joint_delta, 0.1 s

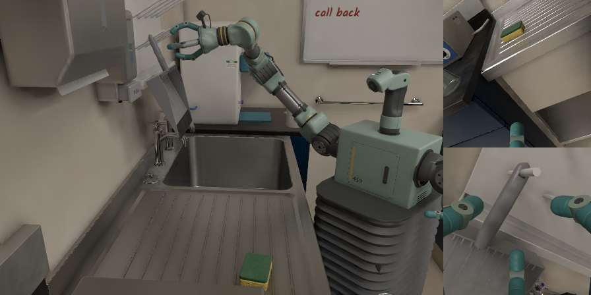R joints 160 48 -121 84 -161 107 -68, 506 -533 497, 65 -74 -16, -74 -67 6, 72, tips 0 -44 147, 38 22 146, -38 22 147. L joints 9 33 62 143 -103 109 -131, 316 305 110, 71 -70 -7, -70 -71 -1, 142, tips 0 82 147, 71 -41 147, -71 -41 147. Torso joints 209. Camera 1189 531 601, -60 -72 -35, -77 64 0

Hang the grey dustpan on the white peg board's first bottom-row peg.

R553474485539509567484501t500500500i500500500m500500500
